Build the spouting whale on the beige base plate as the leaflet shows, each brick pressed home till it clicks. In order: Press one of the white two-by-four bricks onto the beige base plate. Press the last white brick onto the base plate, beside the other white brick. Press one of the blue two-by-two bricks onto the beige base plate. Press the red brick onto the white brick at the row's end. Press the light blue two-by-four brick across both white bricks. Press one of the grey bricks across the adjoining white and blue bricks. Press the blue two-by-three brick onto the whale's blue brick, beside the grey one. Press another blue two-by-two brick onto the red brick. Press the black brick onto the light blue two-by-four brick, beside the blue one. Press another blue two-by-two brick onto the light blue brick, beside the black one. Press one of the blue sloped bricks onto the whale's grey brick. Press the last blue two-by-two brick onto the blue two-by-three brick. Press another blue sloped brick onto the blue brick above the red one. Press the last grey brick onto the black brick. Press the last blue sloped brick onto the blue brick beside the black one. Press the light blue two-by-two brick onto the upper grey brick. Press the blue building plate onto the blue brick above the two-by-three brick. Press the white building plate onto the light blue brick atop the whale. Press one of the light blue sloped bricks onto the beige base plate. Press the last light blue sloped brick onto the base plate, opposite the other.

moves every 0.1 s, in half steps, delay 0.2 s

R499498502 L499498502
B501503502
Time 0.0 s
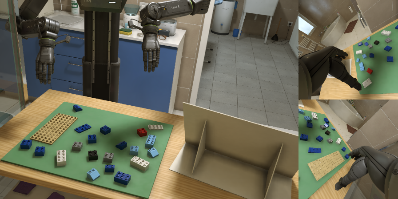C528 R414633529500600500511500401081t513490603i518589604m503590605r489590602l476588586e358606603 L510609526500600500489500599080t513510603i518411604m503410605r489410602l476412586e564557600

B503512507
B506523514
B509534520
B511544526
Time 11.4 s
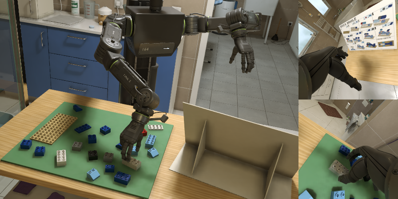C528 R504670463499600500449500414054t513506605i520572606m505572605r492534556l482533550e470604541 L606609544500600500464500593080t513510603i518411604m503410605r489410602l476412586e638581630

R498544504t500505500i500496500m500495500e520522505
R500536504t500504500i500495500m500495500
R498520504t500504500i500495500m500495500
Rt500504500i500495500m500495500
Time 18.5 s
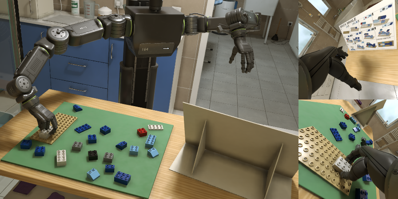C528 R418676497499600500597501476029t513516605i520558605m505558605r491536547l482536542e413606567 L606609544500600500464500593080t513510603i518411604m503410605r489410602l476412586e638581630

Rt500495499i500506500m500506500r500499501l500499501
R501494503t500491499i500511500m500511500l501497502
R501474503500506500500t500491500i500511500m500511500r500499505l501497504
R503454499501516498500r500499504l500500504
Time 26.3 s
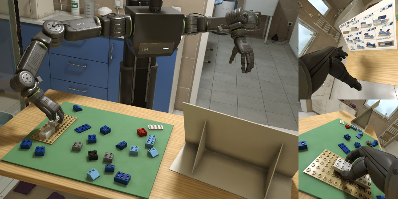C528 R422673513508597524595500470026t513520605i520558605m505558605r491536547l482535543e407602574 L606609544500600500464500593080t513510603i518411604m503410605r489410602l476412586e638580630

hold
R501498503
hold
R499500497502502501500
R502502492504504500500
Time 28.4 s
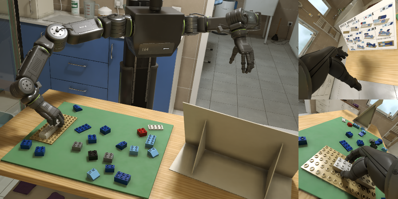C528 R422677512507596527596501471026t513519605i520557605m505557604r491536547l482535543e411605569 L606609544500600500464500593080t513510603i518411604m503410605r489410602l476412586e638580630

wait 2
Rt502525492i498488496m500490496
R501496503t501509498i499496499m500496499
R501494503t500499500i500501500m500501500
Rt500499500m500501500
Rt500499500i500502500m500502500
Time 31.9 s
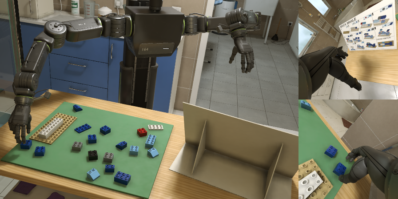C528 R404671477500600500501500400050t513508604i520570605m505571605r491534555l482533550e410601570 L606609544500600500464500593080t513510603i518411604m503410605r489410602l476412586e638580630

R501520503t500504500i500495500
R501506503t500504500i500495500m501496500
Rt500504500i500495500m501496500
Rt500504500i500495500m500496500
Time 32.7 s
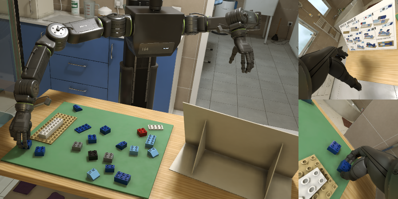C528 R404678477500600500501500400030t513517604i520559606m505560605r491534555l482533550e412603567 L606609544500600500464500593080t513510603i518411604m503410605r489410602l476412586e638580630

R501492503t501520495i499490497m500493497r500500497l501500498
Rt502524493i498487496m500490496
R503490504500498500500m499490496l501501498
R504468509500490500500t502523493m499489496r500500498l501500498
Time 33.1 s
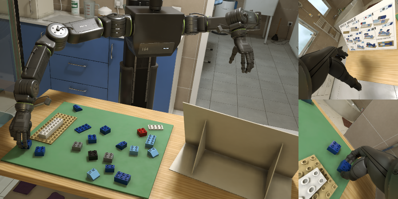C528 R404678477500600500501500400028t513518604i520558606m505559605r491534555l482533549e412603568 L606609544500600500464500593080t513510603i518411604m503410605r489410602l476412586e638580630

R508444520500476500500i499487497r500500498l500500498
R520430550498454499500r500500498l500500498
R533430581498436499500
R546442610498422499500m500490497r500500498l500501498
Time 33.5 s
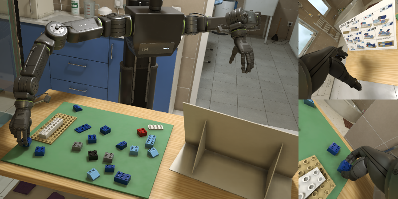C528 R405674478500600500506500400027t512519604i519558605m505558604r492534552l483533546e410602569 L606609544500600500464500593080t513510603i518411604m503410605r489410602l476412586e638580630

R554454625500416500500
R557468631501412498500
R558478634501412498500t503523493r500501498l500501499e467512584
R558492634501412498500e473518576
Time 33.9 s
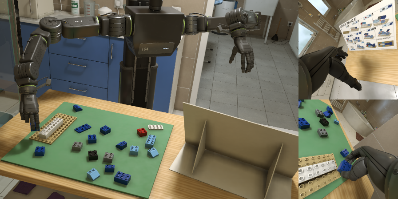C528 R410665492499600499541500409027t512519604i520558606m505558605r492534549l482534544e401601584 L606609544500600500464500593080t513510603i518411604m503410605r489410602l476412586e638580630

R557506631501412498500
R551528617502418496500
R543548597504424497500
R530558566504442497500
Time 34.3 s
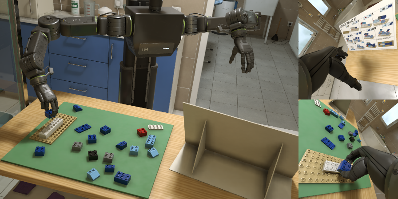C528 R418663510499600499575500433026t512519604i520558606m505558605r492534548l482535543e396603597 L606609544500600500464500593080t513510603i518411604m503410605r489410602l476412586e638580630

R517554538501460498500
R507538517501478498500
hold
R502506505
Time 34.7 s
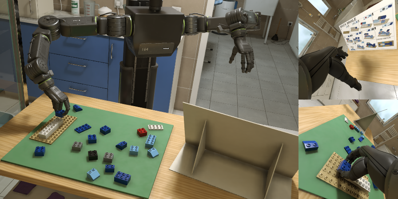C528 R425671524500600499595500468026t512519604i520558606m505558605r492535548l482535543e395604599 L606609544500600500464500593080t513510603i518411604m503410605r489410602l476412586e638580630

R502500505500498500500
hold
hold
R502500496503502499500
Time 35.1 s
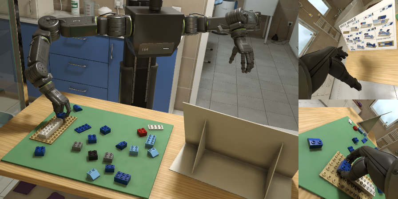C528 R425674525500600500596500473026t512519604i520558606m505558605r492535548l482535543e396604597 L606609544500600500464500593080t513510603i518411604m503410605r489410602l476412586e638580630

R504504493505506498500
hold
R502506496
R500506500
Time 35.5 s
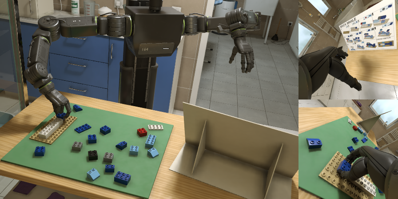C528 R425674524501600501596500472026t512519604i520558606m505558605r492535548l482535543e396604596 L606609544500600500464500593080t513510603i518411604m503410605r489410602l476412586e638580630

R501508503
R501510503
R501514503
R501518503
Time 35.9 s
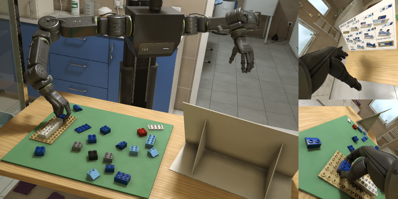C528 R425675524501600502596499471026t512519604i520558606m505558605r492535548l482535543e396603595 L606609544500600500464500593080t513510603i518411604m503410605r489410602l476412586e638580630

R501520503
R499518502
hold
R499506502
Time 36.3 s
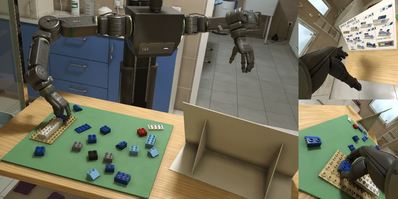C528 R426677524501600502596499471026t512519604i520557605m505558604r492535548l482535543e397603594 L606609545500600500464500593080t513510603i518411604m503410605r489410602l476412586e638580630

R499500502
R499498502
hold
hold
hold
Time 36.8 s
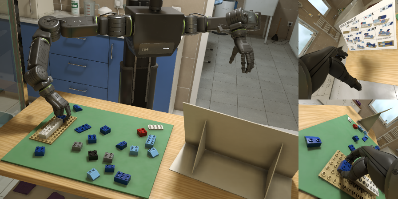C528 R426676524501600502596500471026t513519604i520557605m505558604r492535548l482535543e396603594 L606609545500600500464500593080t513510603i518411604m503410605r489410602l476412586e638580630

Rt502518495i499491497m500493498r500501499
R501498503t501506499i500497499m500497499r500501500
Rt500499500i500501500m500501500r500499500
R501492503t500499500i500501500m500501500r500499500
R503470504500498500500t500499500i500502500m500502500
R513448502497494501500t500498500i500502500m500502500
R546440498495486502500t500495500i500507500m500505500r500500501l500500501
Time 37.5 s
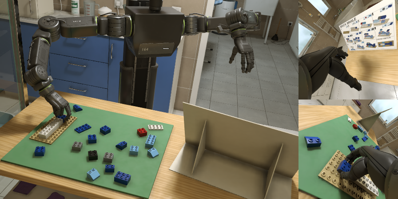C528 R426676524501600502596500471030t513517604i520559606m506559605r492535548l482535543e396603595 L606609544500600500464500593080t513510603i518411604m503410605r489410602l476412586e638580630

R583448495492476503500t500490500i500511500m500511500r500500503l500499503
R614466490490470502500i500511500m500510500r500500506l500499502
R629482488488466501500m500507500l501499504
R636492487487466500500
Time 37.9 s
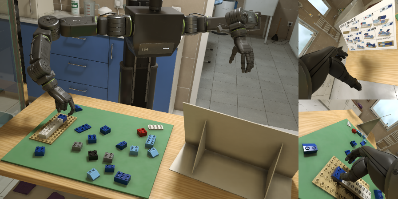C528 R431668523500600500597500477041t512512604i520566606m506565605r492534549l482534544e396603595 L606609545500600500464500593080t513510603i518411604m503410605r489410602l476412586e638580630

R638496488487466500500r500500502l500499503
R640496489487466500500r500500502l500499502
R640496489487464498500l500500502e547482414 Le500498500
R640496489487464498500
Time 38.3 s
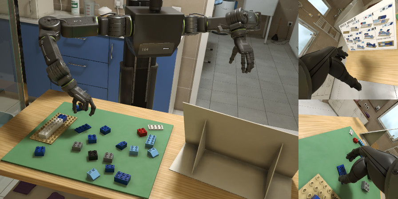C528 R452667520500600493600500495053t513506604i520572606m506572605r492534554l482533548e400601586 L606609544500600500464500593080t513510603i518411604m503410605r489410602l476412586e638580630

R638496488487464498500
R638498488487466496500
R638498488487466496500
R637498490487466496500e587490416
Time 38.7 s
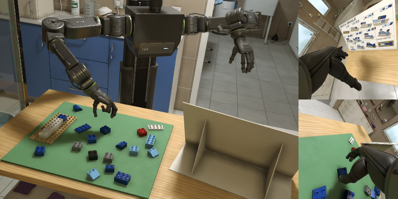C528 R474666518502599487599500515054t513506604i520572606m506572605r492534555l482533550e407599573 L606609544500600500464500593080t513510603i518411604m503410605r489410602l476412586e638580630

R635498489487466496500e592494419
R626502489489468495500e592500427
R612508491489472495500e586504440
R583518495491478496500
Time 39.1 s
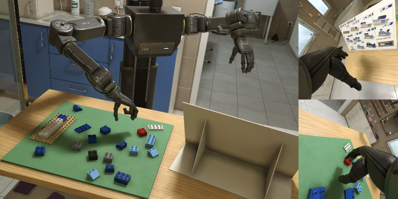C528 R496666515506598481594500533054t513506604i520572606m506572605r492534555l482533550e420597559 L606609544500600500464500593080t513510603i518411604m503410605r489410602l476412586e638580630

R555524496493484496500
R530520499496490496500
hold
hold
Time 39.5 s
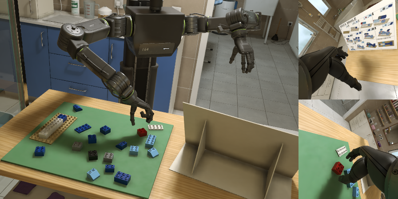C528 R511668513511597478589500546054t513506604i520572606m506572605r492534555l482533550e431598551 L606609544500600500464500593080t513510603i518411604m503410605r489410602l476412586e638580630

hold
hold
hold
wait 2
R497500501
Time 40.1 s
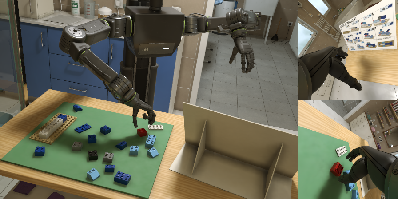C528 R512670513513596477588499548054t513506604i520572606m506572605r492534555l482533550e433599551 L606609544500600500464500593080t513510603i518411604m503410605r489410602l476412586e638580630

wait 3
R498508499t500506500i500496500m500495500
R496522498
R498538499i500496500m500495500
R497546501t500504500i500495500m500495500
R499536502t500504500i500495500m500495500
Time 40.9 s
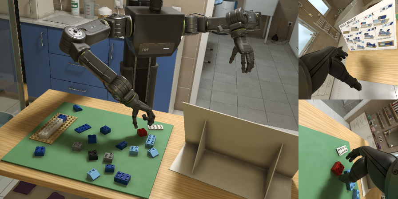C528 R512671513513596477588499548047t513510604i520570606m506568605r492534555l482533550e433600550 L606609544500600500464500593080t513510603i518411604m503410605r489410602l476412586e638580630

R499522502t500504500i500495500m500495500
Rt500504500i500494500m500495500
Rt500504500i500494500m500495500
Rt500504500i500494500m500495500
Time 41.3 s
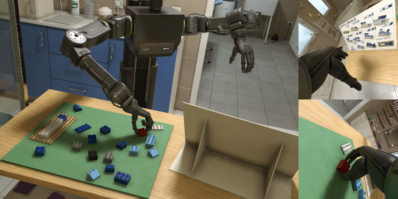C528 R512678512513596477588499548036t513515604i520564606m506562605r492534555l482533550e434604550 L606609544500600500464500593080t513510603i518411604m503410605r489410602l476412586e638580630

Rt500504500i500494500m500495500
Ri499497499m500499499
Rt501513497i499494498m499495498r500500498l500500498
R499496502t502522494i498490497m499491497
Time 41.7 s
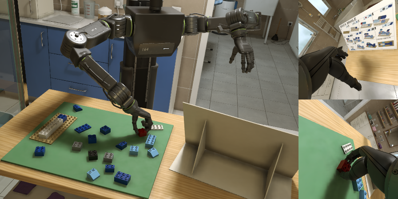C528 R512678512513596477588499548029t513517605i521558606m506558605r492534555l482533550e434604550 L606609544500600500464500593080t513510603i518411604m503410605r489410602l476412586e638580630

R499488502t502525492i498489496m499490496r500500497l501500498
R489468499500504500500i498487497m500488496l501500498
R472450497500510500500r500500498e474470512
R434450489500518500500r500500498l500500498
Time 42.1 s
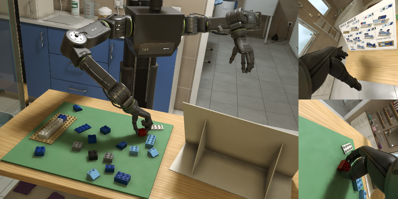C528 R512678512513596477588499548027t513519604i520558605m505558605r492534553l482533548e434604550 L606609544500600500464500593080t513510603i518411604m503410605r489410602l476412586e638580630

R397458482500524500500i499486496r500500498l500500498
R371472476500530500500
R360482472502532501500r500500498l500500498e423496560
R355486472502532501500e429496561
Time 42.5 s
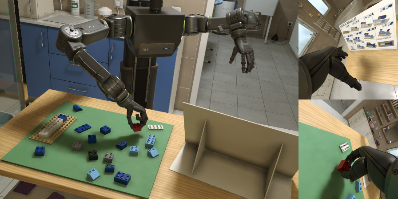C528 R504671511511596476591500541026t513519604i520558606m506558605r492534551l482533546e427600554 L606609544500600500464500593080t513510603i518411604m503410605r489410602l476412586e638580630

R353488471501532503500e437498560
R353488471499532502500i498487496r500501498l500501499e444500559
R352490473499534502500
R352490473500534500500
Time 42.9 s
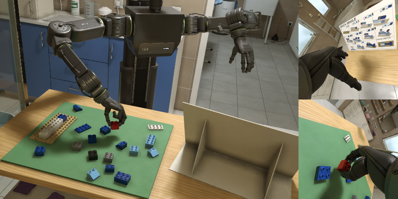C528 R481668506507597475597499524026t512519604i520557606m506557605r492534549l482533544e414599564 L606609544500600500464500593080t513510603i518411604m503410605r489410602l476412586e638580630

R352490473500534500500
R355488472500534500500r499501499l500501499
R355488472499532502500
R355488472499534502500
